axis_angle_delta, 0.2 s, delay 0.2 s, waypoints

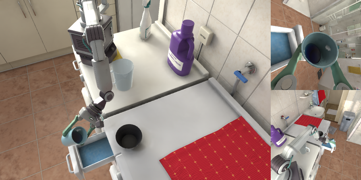R 187 -548 948, -33 -83 -46, -69 -11 71, 66. Camera 546 -788 1687, -22 59 -78, 94 35 0

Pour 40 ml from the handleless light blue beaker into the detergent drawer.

position: 0.5 0.1 0.2; rotation: 0.16 -0.99 0.00 16.1; gripper: 5.6
